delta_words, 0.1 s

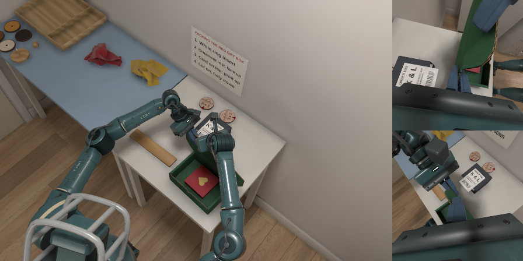R 59 1154 669, -21 80 56, 93 -1 37, 0. L 28 1245 708, 47 78 -41, -66 1 -75, 3. Base. Camera 2215, 2 85 52, 100 -2 0

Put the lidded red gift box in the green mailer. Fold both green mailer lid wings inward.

R left 11 down 6 near 12 tipaway 0 L down 1 away 2 ccw 1 tipleft 1 open 1 B500500500
